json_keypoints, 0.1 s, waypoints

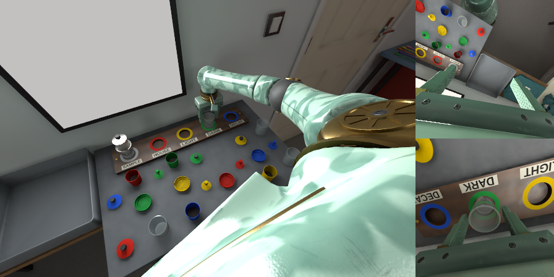R 510 -424 64, 1 0 -100, 26 97 0, 67. L 385 148 470, 0 0 -100, 0 100 0, 110. Base. Head -41 52. Camera 92 -50 631, 46 -41 -79, -66 -75 0
{"right": {"points": [509.6, -424.1, 184.5, 499.4, -465.9, 64.3, 521.5, -381.8, 64.6]}, "left": {"points": [385.1, 148.1, 590.2, 384.5, 213.1, 470.2, 384.8, 83.1, 470.2]}, "base": [0.0, 0.0, 0.000], "head": [-0.721, 0.910]}

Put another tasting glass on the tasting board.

{"right": {"points": [509.3, -424.2, 188.5, 499.7, -465.9, 68.3, 521.2, -381.8, 68.7]}, "left": {"points": [384.4, 148.3, 590.2, 384.3, 213.2, 470.2, 384.4, 83.2, 470.3]}, "base": [0.4, -0.1, 0.001], "head": [-0.719, 0.910]}
